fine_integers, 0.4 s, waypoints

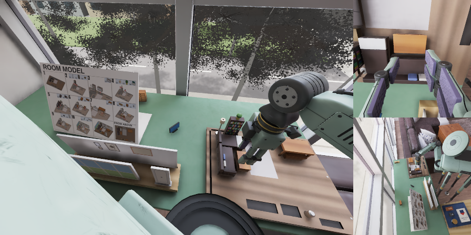R 521 -26 110, -1 2 -100, -89 -46 0, 44. Base. Head 34 48. Camera 221 44 515, 55 37 -74, 56 -83 0
52104,-2590,11029,-26741,16328,327,4375,0,0,0,5937,8378

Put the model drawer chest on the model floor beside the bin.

54517,12461,11221,-26757,15795,779,4376,-9,-8,1,5909,8371
